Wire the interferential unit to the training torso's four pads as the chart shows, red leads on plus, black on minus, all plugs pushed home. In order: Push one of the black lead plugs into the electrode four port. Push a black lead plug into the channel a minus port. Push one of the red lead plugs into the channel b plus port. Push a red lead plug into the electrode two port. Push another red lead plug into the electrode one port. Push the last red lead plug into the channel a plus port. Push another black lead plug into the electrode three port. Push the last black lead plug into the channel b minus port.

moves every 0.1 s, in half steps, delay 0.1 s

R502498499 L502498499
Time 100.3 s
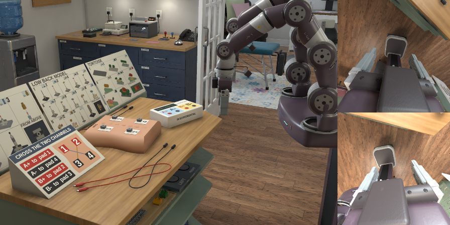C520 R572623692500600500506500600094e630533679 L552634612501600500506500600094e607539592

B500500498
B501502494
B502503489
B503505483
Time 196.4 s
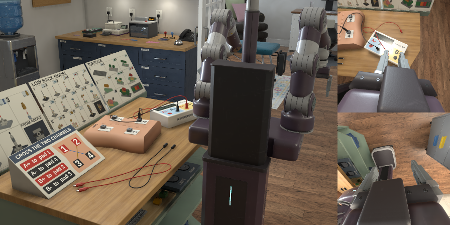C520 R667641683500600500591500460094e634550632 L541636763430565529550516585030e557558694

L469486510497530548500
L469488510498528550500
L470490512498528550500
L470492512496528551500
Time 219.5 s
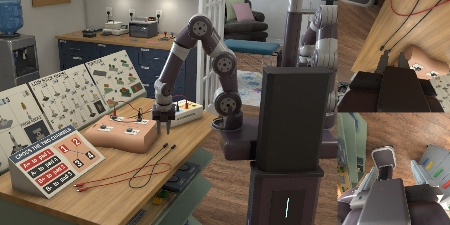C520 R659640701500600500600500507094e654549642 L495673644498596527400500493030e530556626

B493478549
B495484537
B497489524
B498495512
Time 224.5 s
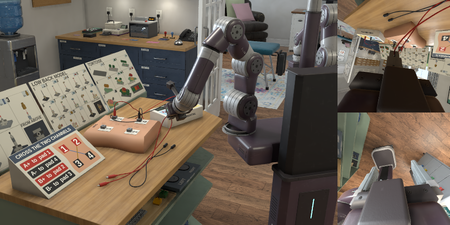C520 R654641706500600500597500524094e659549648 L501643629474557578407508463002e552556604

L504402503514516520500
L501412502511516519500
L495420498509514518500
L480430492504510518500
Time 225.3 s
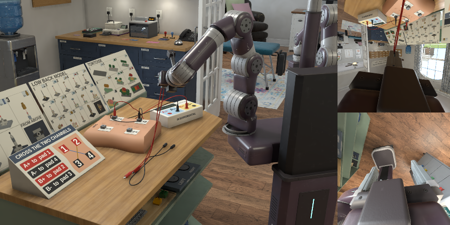C520 R654641706500600500597500524094e659549648 L493612625472544585404484477002e559551608

L423464464491484522500
L427452469492482524500
L438440472492482524500
L449428478490486525500
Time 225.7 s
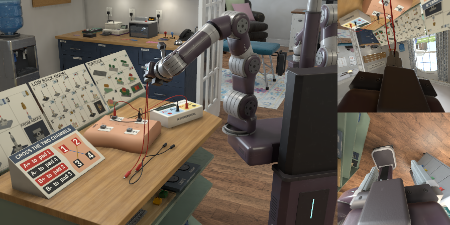C520 R654641706500600500597500524094e659549648 L477603619457543579411468469002e556551606

L460420482491488527500
L472420487492490524500
L480428492491492522500
L489444496492496520500
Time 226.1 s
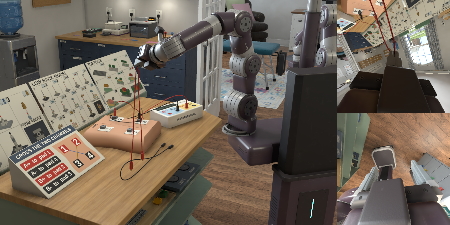C520 R654641706500600500597500524094e659549648 L469587615444540572420451465002e559550608

L495464498494498514500
L499482498497498508500
L500492500
hold
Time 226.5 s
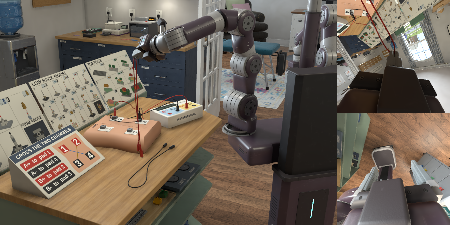C520 R654641706500600500597500524094e659549648 L468581615439538570426443466002e562549609

hold
hold
hold
hold
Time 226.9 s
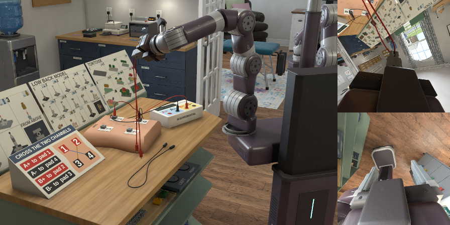C520 R654641706500600500597500524094e659549648 L467581615439538570426443466002e562549609

hold
hold
hold
hold
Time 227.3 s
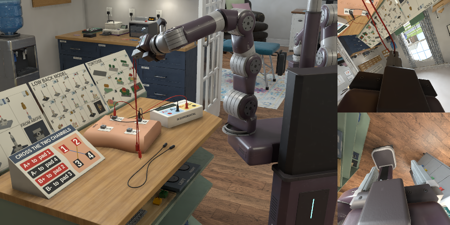C520 R654641706500600500597500524094e659549648 L467581615439538570426443466002e562549609

hold
hold
hold
hold
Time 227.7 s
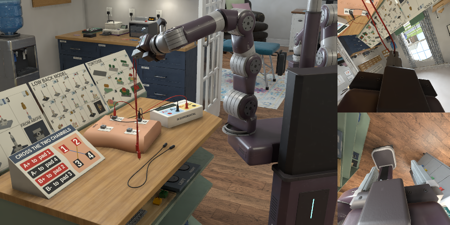C520 R654641706500600500597500524094e659549648 L467581615439538570426443466002e562549609

hold
L502500499
L498508496498498501500
L493514495498496501500
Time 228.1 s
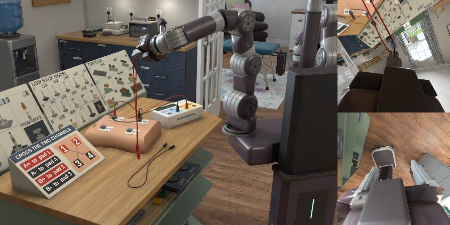C520 R654641706500600500597500524094e659549648 L467581614439538570426443466002e562549609

L489520492499494498500
L486522485498494496500
L482516477497492495500
L478506473497488495500
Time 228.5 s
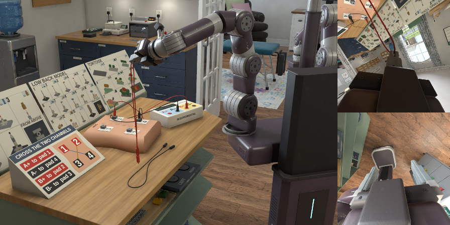C520 R654641706500600500597500524094e659549648 L465586612437540567426443464002e560550608

L471500467497484499500
L466500463495482503500
L461498457494480505500
L456496450494478505500
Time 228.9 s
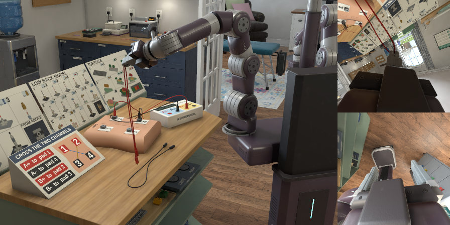C520 R654641706500600500597500524094e659549648 L458586605430542558430443457002e557550606

L451498444495478507500
L446498439495476509500
L444498436495474509500
L445498438497474508500
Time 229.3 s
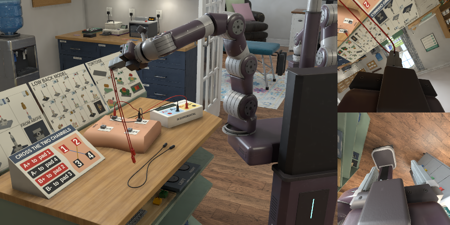C520 R654641706500600500597500524094e659549648 L446586593420541544440438449002e552551603

L450496442499474507500
L454496447499474507500
L459496453498474505500
L462500458500476504500
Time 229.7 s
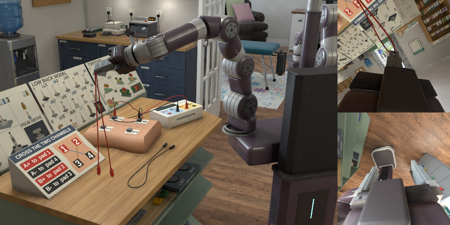C520 R654641706500600500597500524094e659549648 L435586580412538529453435440002e546554599

L470514466503480501500
L474536470503482496500
L481560478503486492500
L491578491505490488500
